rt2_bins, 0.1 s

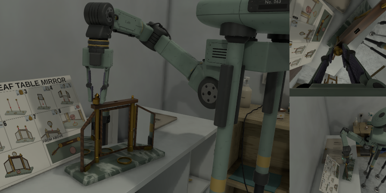R 420 365 237, 1 1 -100, -69 -72 -1, 25. Base. Camera -332 839 428, 73 -65 -21, -66 -75 5

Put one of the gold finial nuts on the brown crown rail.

0 128 128 128 128 129 128 170 128 128 128
